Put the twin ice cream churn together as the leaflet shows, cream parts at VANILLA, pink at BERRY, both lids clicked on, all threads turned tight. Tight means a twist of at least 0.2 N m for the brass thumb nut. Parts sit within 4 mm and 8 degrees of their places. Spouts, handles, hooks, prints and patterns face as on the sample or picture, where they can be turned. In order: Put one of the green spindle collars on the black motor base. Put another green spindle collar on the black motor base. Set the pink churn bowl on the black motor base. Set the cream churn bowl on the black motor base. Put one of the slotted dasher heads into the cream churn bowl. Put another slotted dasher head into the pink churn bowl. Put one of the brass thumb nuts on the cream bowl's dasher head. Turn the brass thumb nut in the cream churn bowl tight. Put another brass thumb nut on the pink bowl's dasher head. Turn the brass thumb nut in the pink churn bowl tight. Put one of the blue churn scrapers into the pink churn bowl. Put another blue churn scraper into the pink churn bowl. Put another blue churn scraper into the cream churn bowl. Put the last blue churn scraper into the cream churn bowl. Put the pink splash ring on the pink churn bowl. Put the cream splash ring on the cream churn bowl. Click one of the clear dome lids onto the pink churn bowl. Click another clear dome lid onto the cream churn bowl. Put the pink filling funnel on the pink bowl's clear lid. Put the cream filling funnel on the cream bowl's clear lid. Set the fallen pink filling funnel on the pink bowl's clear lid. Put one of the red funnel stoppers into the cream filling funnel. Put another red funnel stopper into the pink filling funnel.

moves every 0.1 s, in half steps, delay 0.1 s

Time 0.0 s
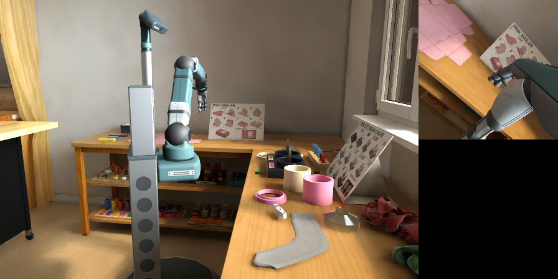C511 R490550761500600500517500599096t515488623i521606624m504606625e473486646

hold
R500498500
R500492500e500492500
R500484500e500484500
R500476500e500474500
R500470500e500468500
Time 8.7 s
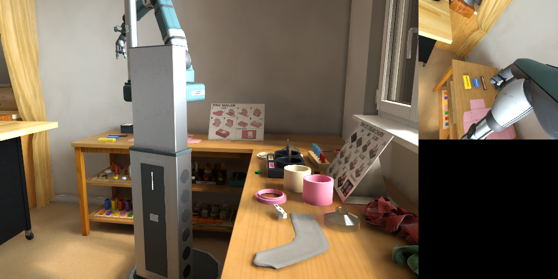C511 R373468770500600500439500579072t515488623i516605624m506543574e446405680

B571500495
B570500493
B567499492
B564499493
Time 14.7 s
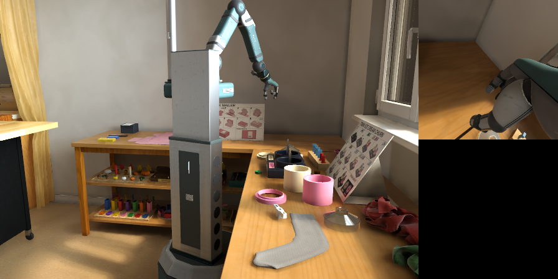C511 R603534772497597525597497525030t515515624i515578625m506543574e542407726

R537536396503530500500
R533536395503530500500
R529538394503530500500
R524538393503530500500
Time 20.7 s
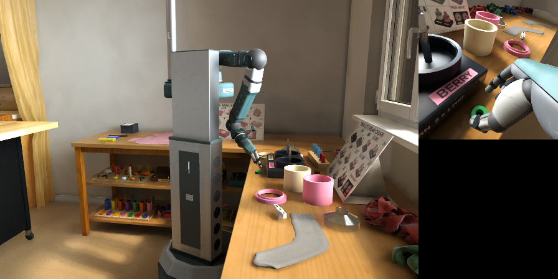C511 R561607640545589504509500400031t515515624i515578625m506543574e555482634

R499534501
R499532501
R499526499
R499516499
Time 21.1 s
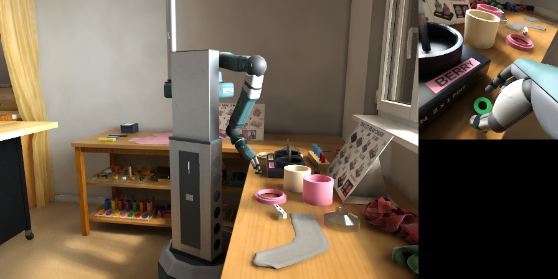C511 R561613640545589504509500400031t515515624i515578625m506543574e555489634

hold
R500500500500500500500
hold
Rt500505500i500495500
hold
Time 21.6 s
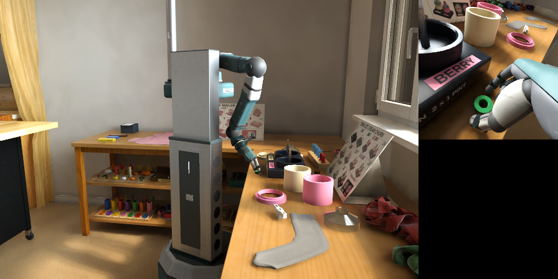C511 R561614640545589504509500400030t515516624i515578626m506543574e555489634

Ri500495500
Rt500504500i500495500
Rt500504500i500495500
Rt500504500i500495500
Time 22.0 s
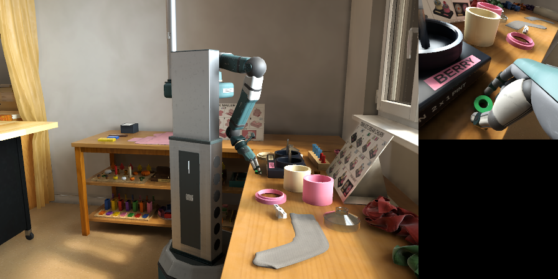C511 R561614640545589504509500400021t516521624i515571626m506543574e555489634

Rt500504500i500495500
Rt500505500i500494500
Ri500494500
Ri500496499
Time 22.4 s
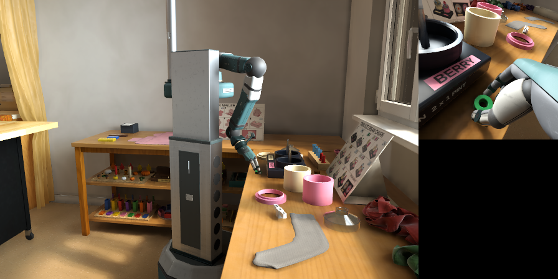C511 R561614640545589504509500400017t516524625i515567626m506543574e555489634

Rt500509498i501491497m500500498
Rt501515496i502486495m500500497
R500498500t500517495i502485495m500500497
R501478501t500515496i501487496m500500497
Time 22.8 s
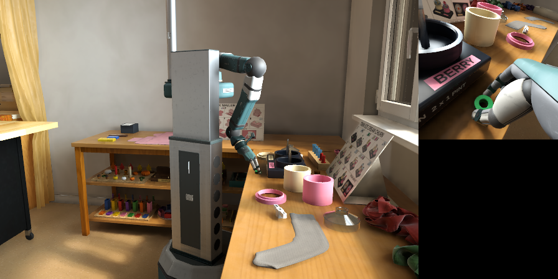C511 R561614640545589504509500400015t516525624i515565625m506544572e555489634

R504454504500498500500i502487497m500500497
R518432510500494500500t501514497m500500497
R529420518500488500500i502486496m500500497
R542418528500482500500t502515496i502484495m500500497
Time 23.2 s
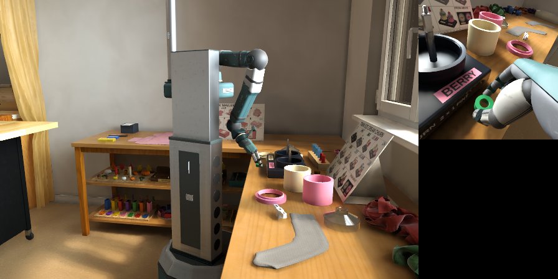C511 R564600642545589506513500401014t515525624i516566626m506544568e558475636

R554424535500478500500t502516496m500500497
R563434541501476499500m500500497
R567440545501476499500m500500497
R570446547500474500500
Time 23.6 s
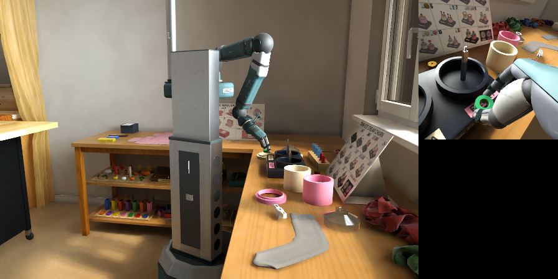C511 R577586650543589514530500404014t515525624i515566625m507544564e566458648

R575450549500474500500
R578454551501474499500m500501499
R579460553501474499500
R579466553500474500500
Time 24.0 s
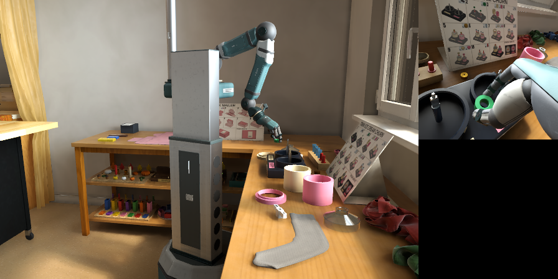C511 R592576661540589522547500412015t515525624i515566625m507545563e571444663

R576472550500476500500
R563482543501482499500
R546492533501488499500
R524498519
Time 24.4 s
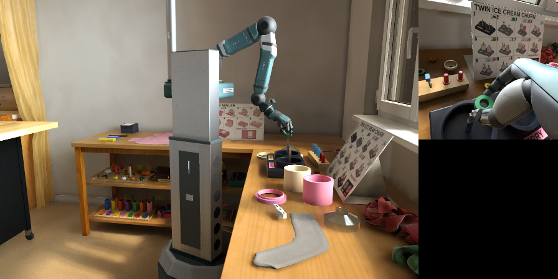C511 R605572670536589527559500419015t515525624i515566625m507545563e573438674

hold
hold
hold
R497514503500498503500
R496530504
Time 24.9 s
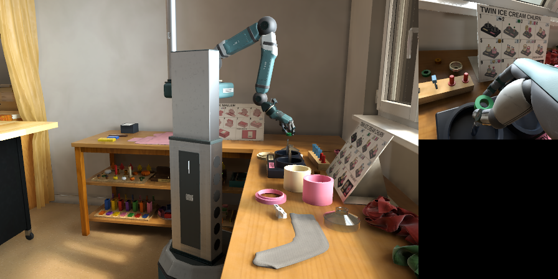C511 R606572671536589527560501420015t515525624i515566625m507545563e574439675

R497536503501500501500
R499536501
R500544500
R499556499
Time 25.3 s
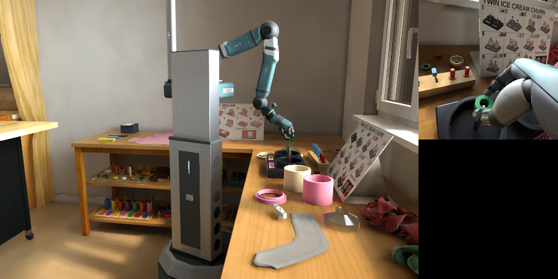C511 R606580671535589528560502420015t515525624i515565625m507545563e578448673

R499562499
R501562499
R501562499
R500560497
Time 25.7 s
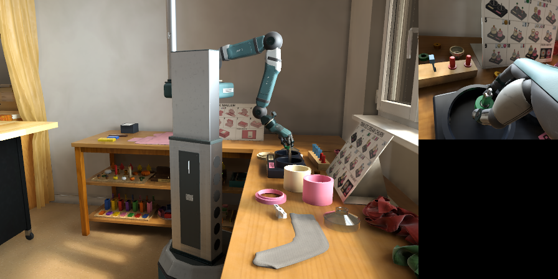C511 R606593671535589528560502420015t516525624i515564625m507545563e582462672

R500548497
R500534500
R500518500
hold
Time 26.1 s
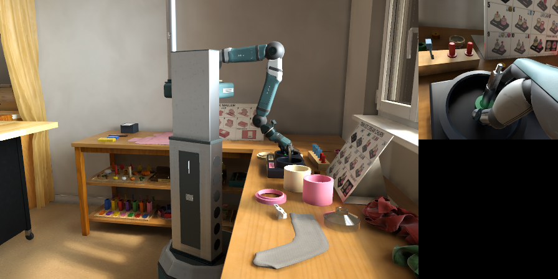C511 R606602671535589528560502420015t516525624i515565625m507545563e584470671

hold
Rt501513497i502489497
Rt500504499i500496499
Rt500499500i500501500
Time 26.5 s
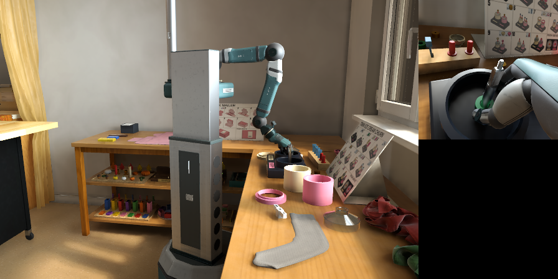C511 R606603671535589528560502420015t516525624i516565625m507545563e584470671

Rt500497500i500503500
Rt500495500i500505500
Rt500490500i500513500m500499505
Rt500492500m500498507
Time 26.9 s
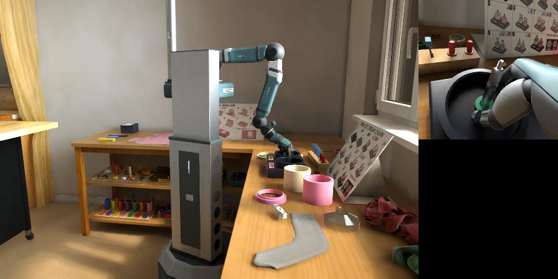C511 R606603671535589528560502420021t516521624i516568625m507545563e584470671

Rt500496500i500510500m500498508
Ri500506500m500500506
Rt499501500m500501505
hold
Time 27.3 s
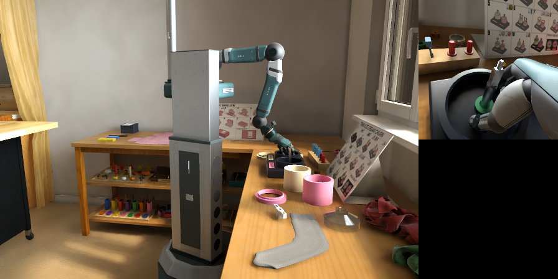C511 R606603671535589528560502420032t516515624i516580625m507543572e584470671

Ri499501500
Ri499500500
hold
Ri499499500
R500496500
R500476500i500498501
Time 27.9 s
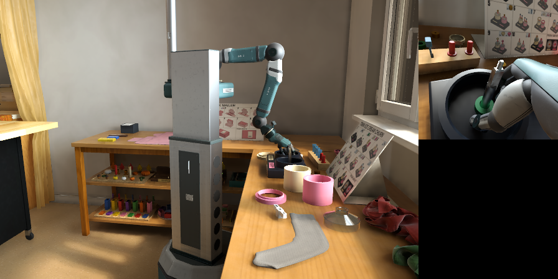C511 R606602671535589528560502420032t515515624i514581625m507544574e583470671

R500450500i501498500
R506424500
R513410501500498500500
R536416505500494500500
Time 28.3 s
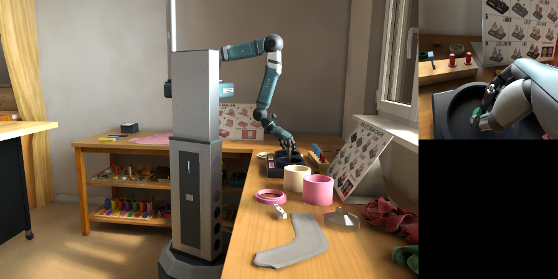C511 R607588671535589528560501420031t515515624i515578625m507544574e580454673

R560430508500492500500
R584454511500490500500
R598476513500490500500
R606494514500488500500
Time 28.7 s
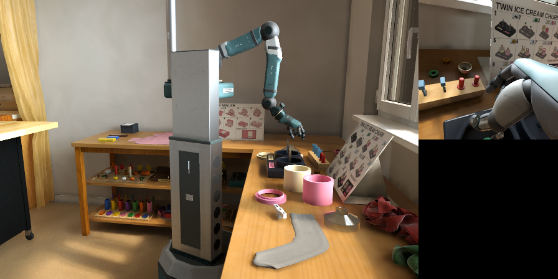C511 R623577673533589530566501424031t515515624i515578625m507544574e578443679

R606508517500490500500
R603520517499490499500
R600528518499490499500
R596536519500492497500
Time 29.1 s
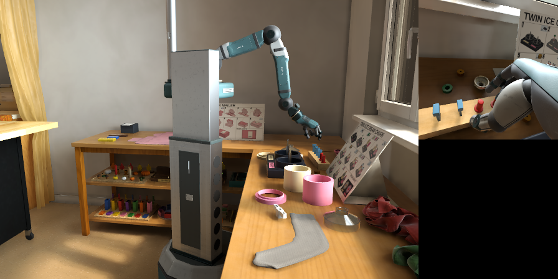C511 R645581677530590532571501430031t515515624i515578625m507544574e582450684

R595542521500492497500
R590550519499492499500
R587556520500494500500
R580562519501494499500
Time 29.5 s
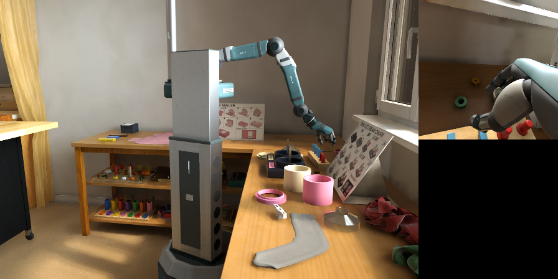C511 R665591682529589534575501434031t515515624i515578625m507544574e588466688

R573564517500494497500
R557556514
R537544509500498497500
R519524503
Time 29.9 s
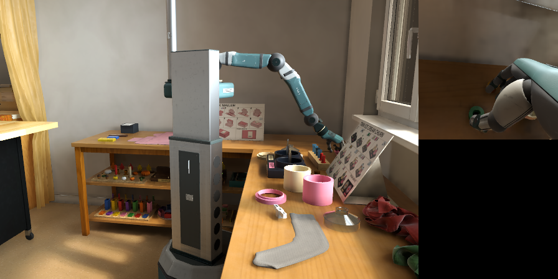C511 R678602686528589535577500436031t515515624i515578625m507544574e589484690

hold
R500500500500500500500
hold
hold
R499514499
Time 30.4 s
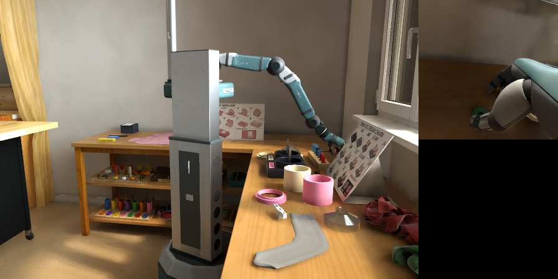C511 R679604686528589535577500437031t515515624i515578625m507544574e589486691

R499530499
R497538500
R499536499
R499530499
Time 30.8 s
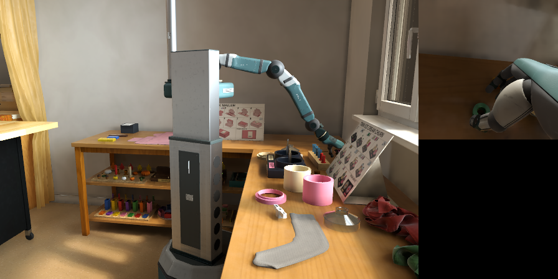C511 R678610686528589535577500437031t515515624i515578625m507544574e588493691

R499524499
R499516499
hold
hold
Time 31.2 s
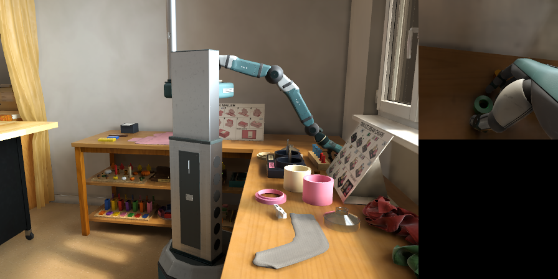C511 R678614686528589535577500437031t515515624i515578625m507544574e588497691

hold
Rt500505500i500495500
hold
hold
R500502500t500505500i500496500
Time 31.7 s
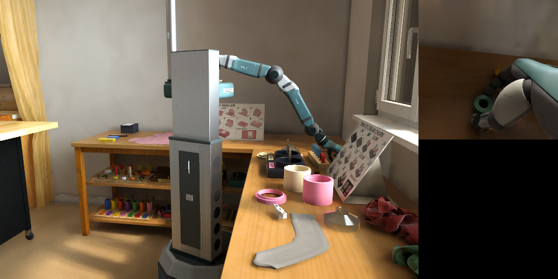C511 R678614686528589535577500436026t516518625i515574625m507544574e588497691

Rt499505500i500496500
Ri500496500
Rt499505499i500496500
Rt499506499i500496500
Ri500496500
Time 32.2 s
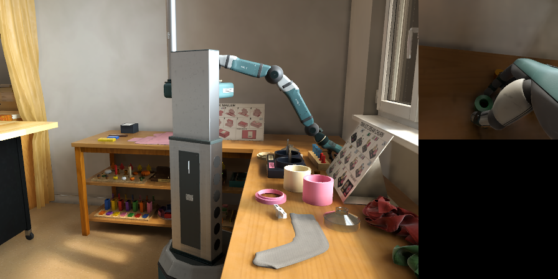C511 R678614686528589535577501437020t516522624i515569625m507544574e588497691

Rt499504500i499496500
Rt500501500i500498500
Rt500507499i501492498m500500498
Rt501513497i502487496m500500497
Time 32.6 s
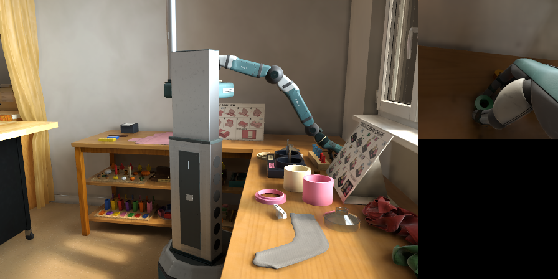C511 R678614686529589535577500437017t516524624i515568626m507544574e588497691

Rt501515496i502486496m500500497
R500496500t501516496i502486496m500500497
R499474499t500516496m500500497
R493448499t500513497i501488497m500500497
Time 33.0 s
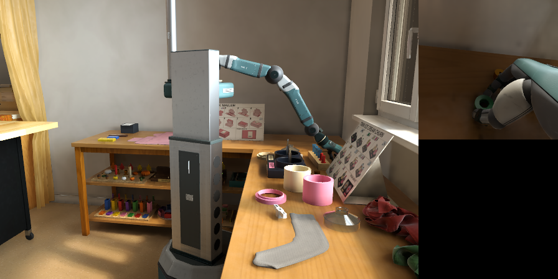C511 R678613686528589535577500437014t516525624i516566625m507544570e588494690

R477424498t500508498i501493498m500500497
R457414497500502500500t501507499m500500497
R440414495t501509498i501491498m500500497
R426422495500502500500t501510498i501490498m500500497
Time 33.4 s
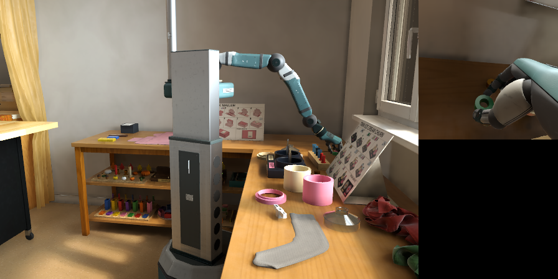C511 R671597685529589535577500436015t515525624i516566625m507544567e589472689

R416432494500504500500t501512497i501488497m500500497
R411440495501504501500t501514497i502487497m500501498
R406446496500504503500t501516496i502485496
R404450496500504503500m500501499
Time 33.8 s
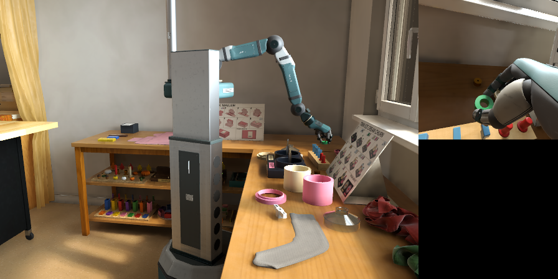C511 R653583683531589534575500433015t515525624i515566625m507544563e584453687

R404454496500504500500
R406456496500506500500
R423464498
R446472500
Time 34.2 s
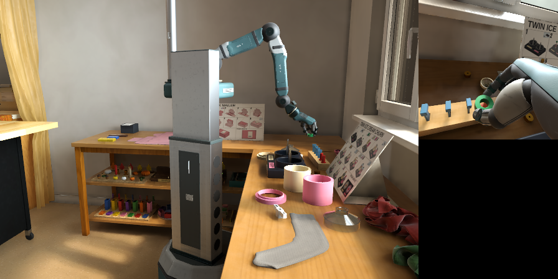C511 R633573682532589532572499431015t515526624i515566625m507545563e578440686

R473484500501502501500
Rt502512497i502488496
Rt501508498i501492498
Rt501506499i501494499
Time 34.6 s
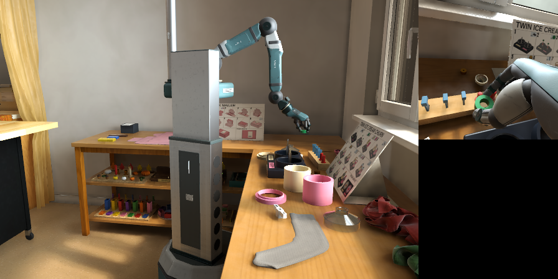C511 R628570682532589532571500430015t515525624i515566625m507545563e577437686

B499500500
Rm500500501 B492500499
Ri501493498 B479500496
B464500493
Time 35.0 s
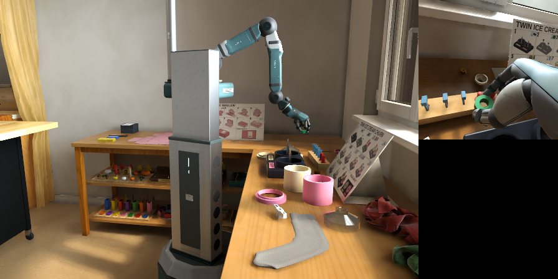C511 R628570680531589532571500430016t516525624i515567626m507545563e574438682

B452500490
B444501489
B440501488
B441501490
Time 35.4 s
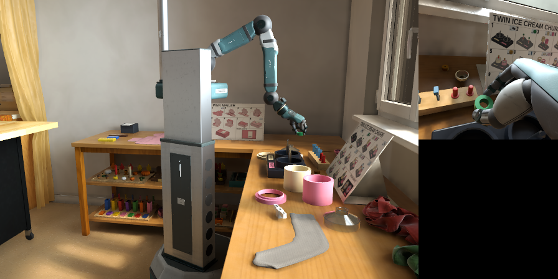C511 R615570658533589531569500428016t516525624i515566625m507545564e561438661

B446500491
B455500492
B467500493
B482500495
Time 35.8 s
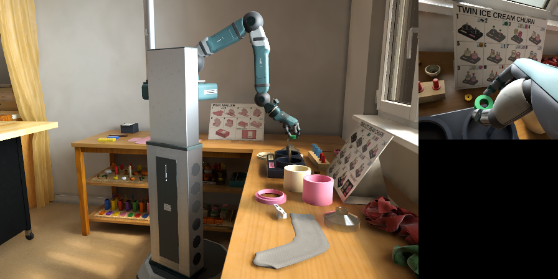C511 R602570637533589531567500426016t516525624i515566625m507545564e549438643

hold
hold
hold
hold
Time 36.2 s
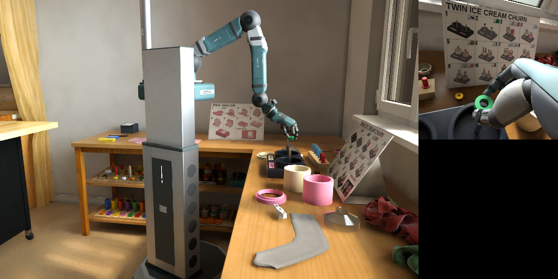C511 R600570635533589530567500426016t516525624i515566625m507545564e549438642

hold
hold
hold
R497516494500502503500
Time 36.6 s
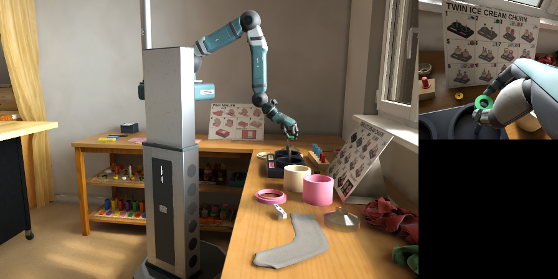C511 R600570635533589530567500426016t516525624i515566625m507545564e549438642

R492530490
R495532493500502503500
R497530497
R499534499
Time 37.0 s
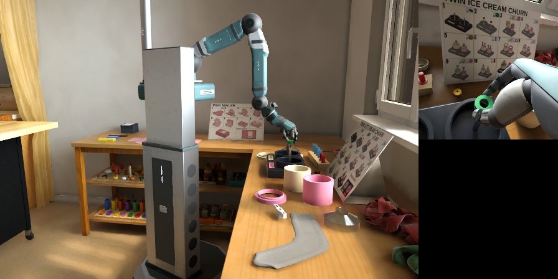C511 R599576633532590531566502425016t516525624i515566625m507545564e551443640

R500540500
R500548500
R500554500
R500556500
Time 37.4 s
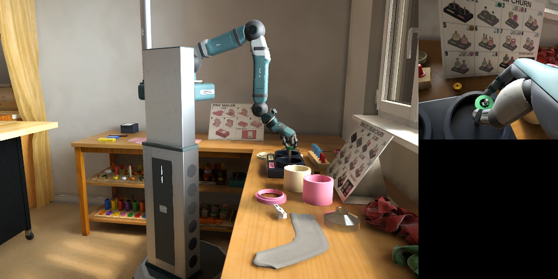C511 R599585633532590531566502425016t515525624i515566625m507545564e555452639

R500556500
R500556500
R500554500
R499542499
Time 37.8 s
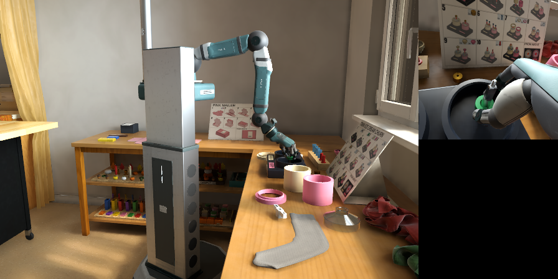C511 R599597633532590531566502425016t515525624i515566625m507545564e558464638

R499530499t502507499
R500514500
R500504500
Rt501508498
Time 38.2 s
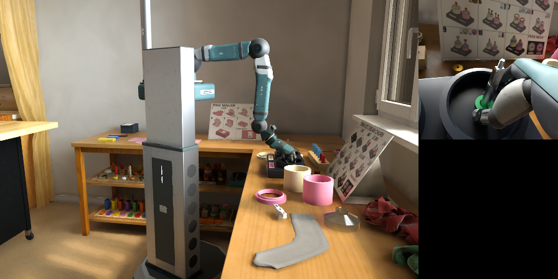C511 R599603633532590530566502425016t516525624i515566625m507545564e559468638

Rt500507499i500494499
Rt500505499i500496499
Rt500502500i500498500
Rt500499500i500501500
Rt500497500i500503500
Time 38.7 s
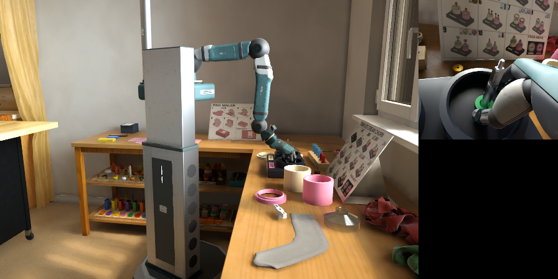C511 R599602633532590530566502425017t516524625i515567625m507545564e559468638

Rt500495500i500505500
Rt500490500i500512500m500499505
Rt499493500i500513500m500498507
Ri500512500m500498508
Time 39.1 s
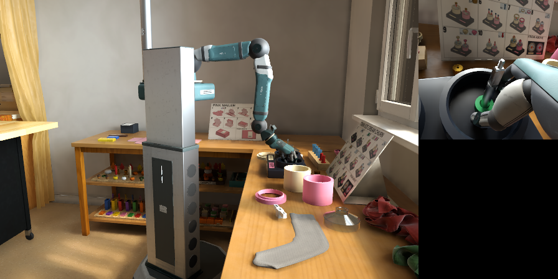C511 R599602633532590530566502425029t516516625i515577625m507544568e559468637

Ri500508500m500500506
hold
R500498500i500502500
R500482500i500499500m499500501
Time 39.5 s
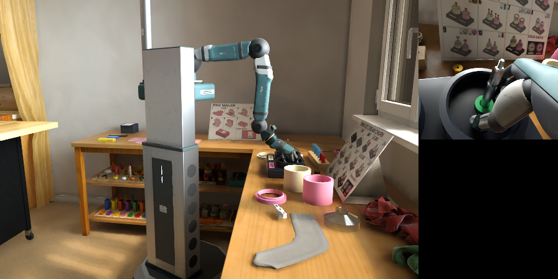C511 R599602633532590530566502425034t515515625i515584625m507544573e559468637

R500460500i500496500
R500440500i500495500
R500430500
R501438501
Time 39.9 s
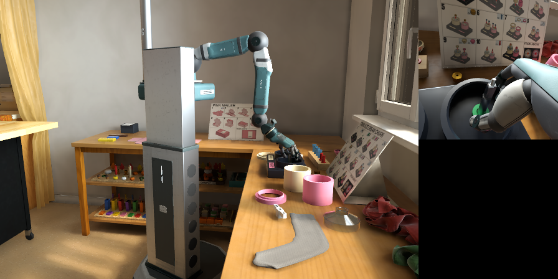C511 R599591633532590530566502425032t515515625i515579625m506544574e556457638

R501456501
R501476501
hold
hold
